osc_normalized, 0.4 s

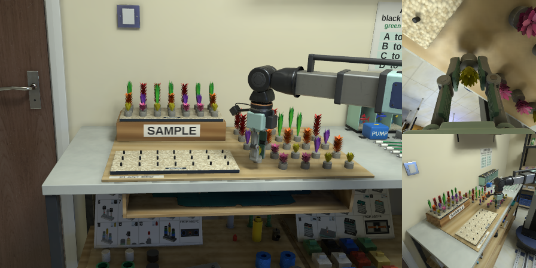R 539 -388 53, 0 0 -100, -70 -71 0, 26. Base. Camera 836 690 445, -11 -95 -29, -99 11 3

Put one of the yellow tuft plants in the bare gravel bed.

[0.475, 0.004, 0.173, 0.000, 0.000, 0.000, 0.59, 0.000, 0.000, 0.000]
